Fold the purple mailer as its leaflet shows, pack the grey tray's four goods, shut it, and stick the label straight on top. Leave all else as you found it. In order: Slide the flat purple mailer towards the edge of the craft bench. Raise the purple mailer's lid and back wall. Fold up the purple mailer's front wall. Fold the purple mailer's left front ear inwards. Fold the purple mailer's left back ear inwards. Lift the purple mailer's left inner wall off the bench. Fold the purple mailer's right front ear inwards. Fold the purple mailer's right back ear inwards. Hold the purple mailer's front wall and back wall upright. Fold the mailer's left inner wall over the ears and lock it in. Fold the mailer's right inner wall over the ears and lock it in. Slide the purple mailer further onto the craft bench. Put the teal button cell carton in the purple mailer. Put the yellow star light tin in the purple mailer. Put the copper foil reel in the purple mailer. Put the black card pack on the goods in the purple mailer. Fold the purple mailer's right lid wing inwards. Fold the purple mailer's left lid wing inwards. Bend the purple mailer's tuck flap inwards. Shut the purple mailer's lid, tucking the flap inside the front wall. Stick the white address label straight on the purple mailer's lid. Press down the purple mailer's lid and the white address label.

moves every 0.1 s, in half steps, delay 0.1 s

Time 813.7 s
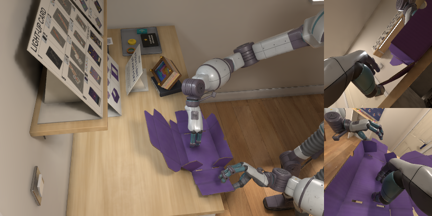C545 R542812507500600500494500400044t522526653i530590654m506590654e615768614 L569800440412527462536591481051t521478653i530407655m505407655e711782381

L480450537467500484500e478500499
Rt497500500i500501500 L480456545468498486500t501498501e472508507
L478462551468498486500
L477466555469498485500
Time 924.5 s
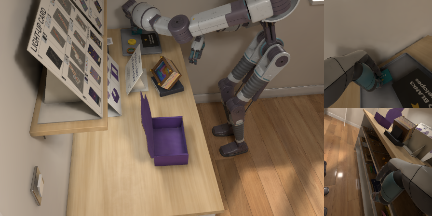C545 R561835695500600500448500415043t522526653i530590655m505590655e677789753 L458808742501600500511500401013t520459654i530426654m506425654e527739629

L492506474
L494506474
L494506474t501499500i500501500
L496506482499500502500i500502500
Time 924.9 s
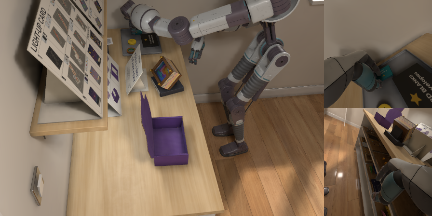C545 R560835695500600500448500415043t522526653i530590655m505590655e677789753 L456808737501600501511501401014t521459654i529424655m506425654e527739626

hold
Li500502500
hold
Lt500501500i501500500m500499500
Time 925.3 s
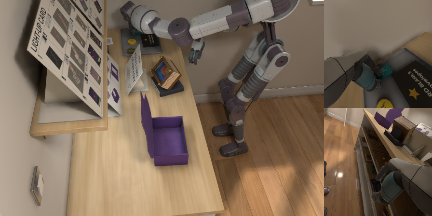C545 R560835695500600500448500415043t522526653i530590655m505590655e677789753 L455807735500600501511501401013t521458654i529425655m506425654e527739624

L498504496t500505500i501496500m500496500e495492496
L498500496t500508500i501491500m500492500e492484494
L500496497t500511500i500486500m500490500e492480494
L501492498t500511500i500482500m500489500e494482495
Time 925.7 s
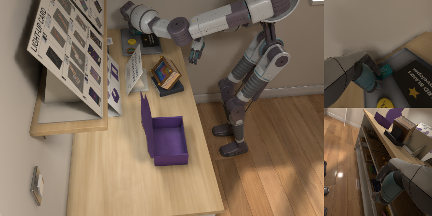C545 R560835695500600500448500415043t522526653i530590655m505590655e677789753 L455807735500600501512501401023t521464654i530420655m506420654e526738623

L500490500t500512500m500489500e495486496
L500490500t500511500i500491500m500489500
L502492504t500511500i500494500m500489500
L502494504m500493500
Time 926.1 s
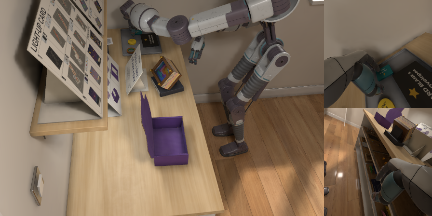C545 R560835695500600500448500415043t522526653i530590655m505590655e677789753 L455805735500600500511500401052t521478654i530404655m506406655e525735622

L504498505
L504500505
L504502505
L504502505
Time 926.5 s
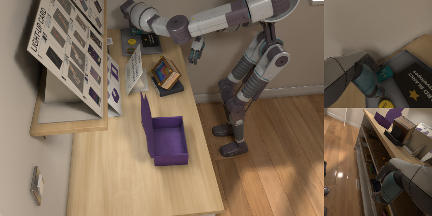C545 R560835695500600500448500415043t522526653i530590655m505590655e677789753 L456805736500600500511500401062t521483654i530401654m506401655e525735622

L502502504
L502502504
hold
hold
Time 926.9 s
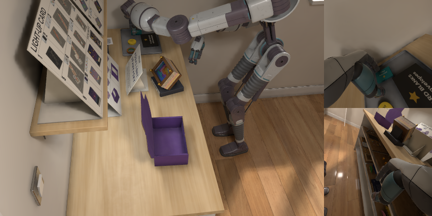C545 R560835695500600500448500415043t522526653i530590655m505590655e677789753 L456805737500600500511500401062t521483654i530401654m506401655e525735623

L500500500
hold
L502500501
L511500508500502500500
L518502516500504500500
L521506518500504500500
L518510516500504500500
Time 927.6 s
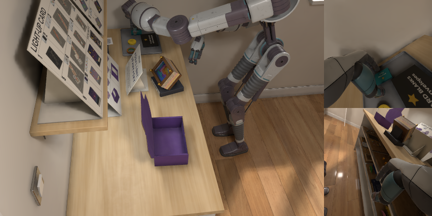C545 R560835695500600500448500415043t522526653i530590655m505590655e677789753 L458805738500600500510500401062t521483654i530401654m506401655e526736624

L510514510
L502518504
L500520500
L500518500
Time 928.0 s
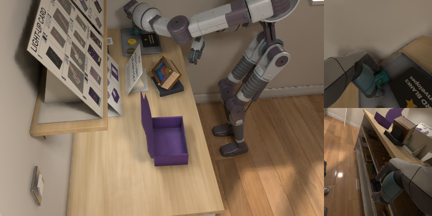C545 R560835695500600500448500415043t522526653i530590655m505590655e677789753 L461808741500600500508500400062t521483654i530401654m506401655e526737625

L502512501
hold
hold
L500502500t501500499
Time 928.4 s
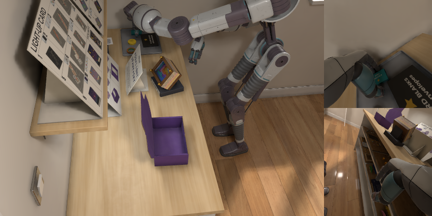C545 R560835695500600500448500415043t522526653i530590655m505590655e677789753 L461810741500600500508500400062t521483654i530401654m506401654e527739626

hold
Lm500499500
Lt500497500i500502500m500501500
Lt500494500i500505500m500505500
Lt500491500i500509500m500509500
Lt500489500i500511500m500511500
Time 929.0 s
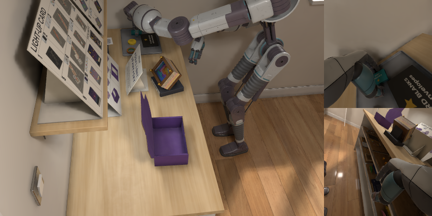C545 R560835695500600500448500415043t522526653i530590655m505590655e677789753 L461810741500600501508501400056t522480653i530404655m506404654e527739626

Lt500501500i499500500m501500500
Lt500494499i500504499m500501499
Lt501488498i500507499m500503499
Lt501482497i500512498m500507499
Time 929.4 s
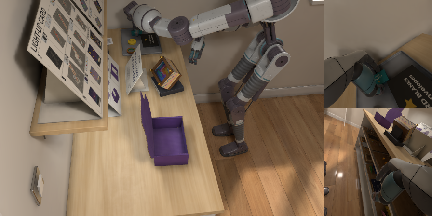C545 R560835695500600500448500415043t522526653i530590655m505590655e677789753 L461811741500600500508500400044t522474653i530410654m506409654e527739626

hold
Lt501485497i499512498m500506499
hold
Lt501484497
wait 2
L500476500
L500448497e485470484
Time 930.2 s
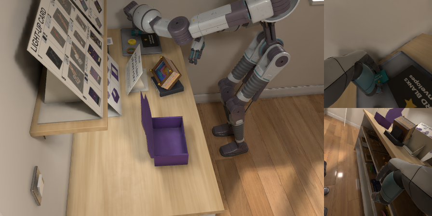C545 R560835695500600500448500415043t522526653i530590655m505590655e677789753 L461810741500600501508501400040t521472653i529412654m506411654e527739626

L503416490e479454467
L507406473e481452451
L516412445e486462421
L523428418e495472398
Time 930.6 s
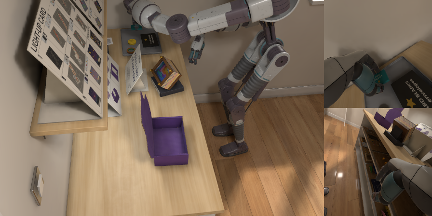C545 R560835695500600500448500415043t522526653i530590655m505590655e677789753 L462796738499600500508500400040t521472653i529412654m506411654e524731619

L526442400e502480385
L525440397e509478390
L527444398e513478393
L529442400e518474397
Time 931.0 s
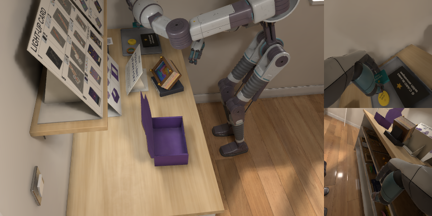C545 R560836695501600500448500415043t522526653i530590655m505590655e677789753 L466783720499600500509501400040t521472653i529412654m506411654e524726597

L530444398e523476400
L528444397e525474404
L527446396
L525452394
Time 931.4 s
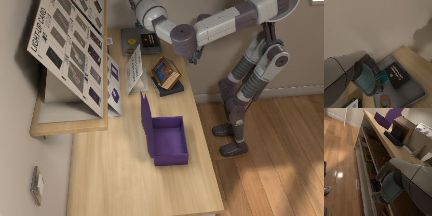C545 R560835695500600500448500415043t522526653i530590655m505590655e677789753 L472771699499600500509501400040t521472653i529412654m506411654e529720575

L526456393
L526462390e546480410
L526470386e552480412
L523478383e557484415
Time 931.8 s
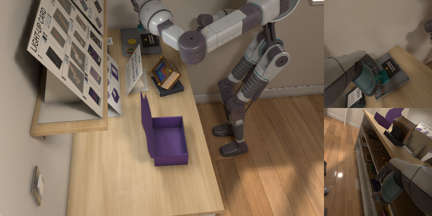C545 R560835695500600500448500415043t522526653i530590655m505590655e677789753 L477762678499600501508501400040t521472653i529412654m506411654e537717556

L523484383e562490419
L523492383e564494423
L524496382e567496425
L523500380e569496429
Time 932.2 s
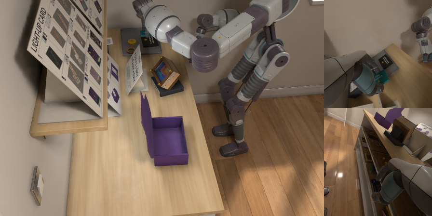C545 R560835695500600500448500415043t522526653i530590655m505590655e677789753 L482758654499600500508501400040t521472653i529412654m506411654e550715539

L521500379e570494435
L522500382e572492439
L522500382e573490444
L522502382e572490449
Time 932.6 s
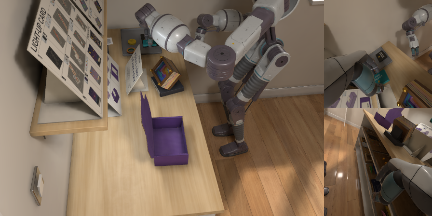C545 R560835695500600500448500415043t522526653i530590655m505590655e677789753 L487758630499600500508500400040t521472653i529412654m506411654e565714525

L522502382e575490451
L523504383e571490457
L524502382e571488460
L526504383e568488465
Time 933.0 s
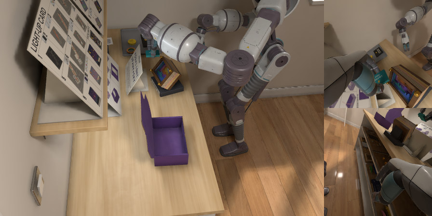C545 R560835695500600500448500415043t522526653i530590655m505590655e677789753 L491758606499600501508501400040t521472653i529412654m506411654e580712514

L528506384e568488468
L529508385e566486471
L531512386e566486474
L533512388e564486477
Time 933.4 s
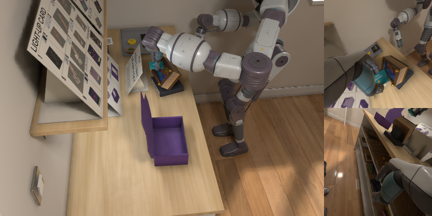C545 R560835695500600500448500415043t522526653i530590655m505590655e677789753 L497759582499600500508501400040t521472653i529412654m506411654e595709507

L534512389e561486480
L537516388e556490484
L536516390e555488486
L536520390e548486488
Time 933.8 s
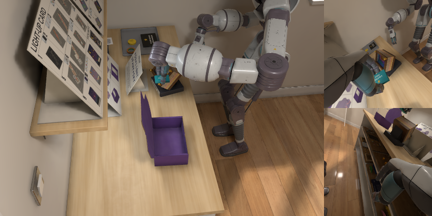C545 R560835695500600500448500415043t522526653i530590655m505590655e677789753 L504762559499600500508501400040t521472653i529412654m506411654e609706502

L531524389498502499500
L525528387
L519534390
L513542391
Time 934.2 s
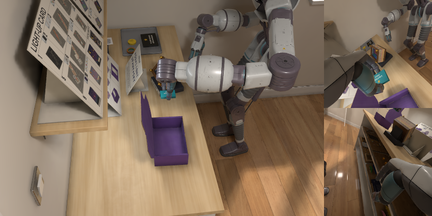C545 R560835695500600500448500415043t522526653i530590655m505590655e677789753 L510766536499600501507501400040t521472653i529412654m506411654e618705500

L505546392
L501552394e482510504
L496556400e474512506
L496560410e470518508
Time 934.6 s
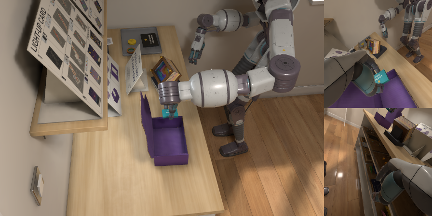C545 R560835695500600500448500415043t522526653i530590655m505590655e677789753 L512776513500600501507501400040t521472653i529412654m506411654e618707501

L496568440e471524509
L497572470
L498576493
L498574499
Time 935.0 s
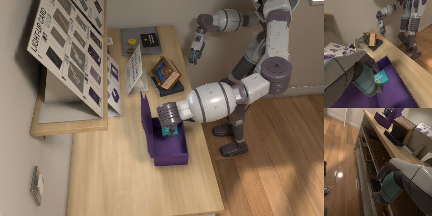C545 R560835695500600500448500415043t522526653i530590655m505590655e677789753 L511789500500600501507501400040t521472653i529412654m506411654e612711503

L500570500
L499570502
L500562500
L500550500
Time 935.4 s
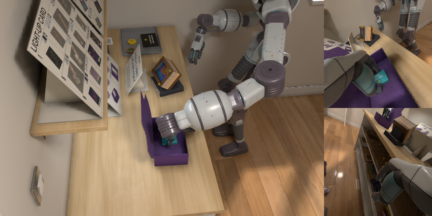C545 R560835695500600500448500415043t522526653i530590655m505590655e677789753 L511804500500600501507501400040t521472653i529412654m506411654e609717505

L500528500
L500510500
hold
hold
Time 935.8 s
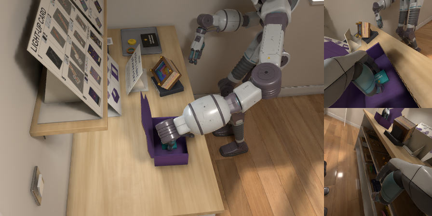C545 R560835695500600500448500415043t522526653i530590655m505590655e677789753 L511811500500600500507500400040t521472653i529412654m506411654e607721506

Lt501488498i500508499m500504499
Lt500496500i500503500m500501500
Lt500501500i500499500m500499500
hold
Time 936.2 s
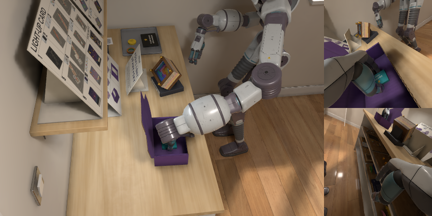C545 R560835695500600500448500415043t522526653i530590655m505590655e677789753 L511811500500600500507500400041t521472653i529411655m506411654e607721506

Li500499500m500499500
Lt500501500i500499500m500499500
Lt500503500i500497500m500497500
Lt500506500i500494500m500495500
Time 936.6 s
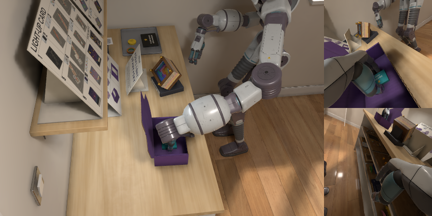C545 R560835695500600500448500415043t522526653i530590655m505590655e677789753 L511811500500600500507500400044t521474653i529409655m506410655e607721506

Li500496500
Lt500503500
hold
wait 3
L500496500e498490499
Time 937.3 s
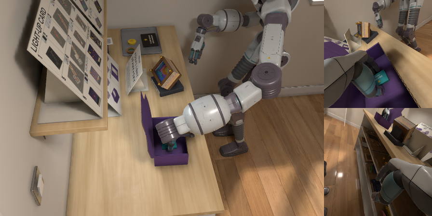C545 R560835695500600500448500415043t522526653i530590655m505590655e677789753 L511811500500600500507500400054t521479653i530405655m505405655e607721506

L500478500
L500452500
L502434501
L500422500
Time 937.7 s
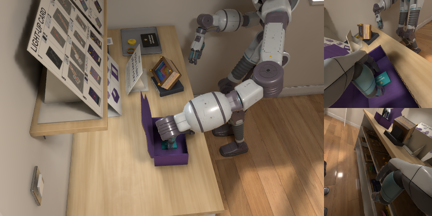C545 R560836695501600500448500415043t522526653i530590655m505590655e677789753 L511805500500600500507500400054t521479653i530405655m505405655e608718505

L497418500
L500420500
L500436500
L500454500e506478495
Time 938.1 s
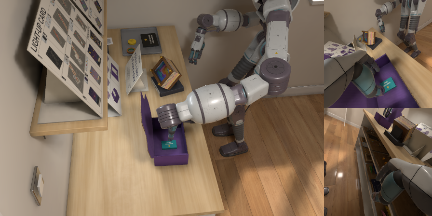C545 R560835695500600500448500415043t522526653i530590655m505590655e677789753 L511788500500600500507500400054t521479653i530405655m505405655e612712503

L500478500
hold
hold
hold
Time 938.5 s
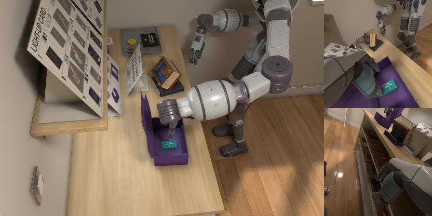C545 R560835695500600500448500415043t522526653i530590655m505590655e677789753 L511784500500600500507500400054t521479653i530405655m505405655e613709502

L501486526500496500500t500501500i500499500m500499500
L501470553500492500500t500505500i500495500m500495500
L503454581500488500500t500508500i500492500m500492500
L504448597500486500500t501510500i500490500m500490500
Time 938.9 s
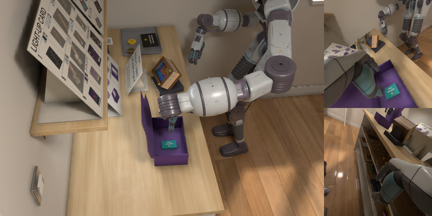C545 R560835695500600500448500415043t522526653i530590655m505590655e677789753 L511780507500600500511500401059t521482653i530402655m505402655e615708501

L501446604502486501500
L497448606503484500500
L491456607503484500500t500502500e515482496
L484460610503484500500
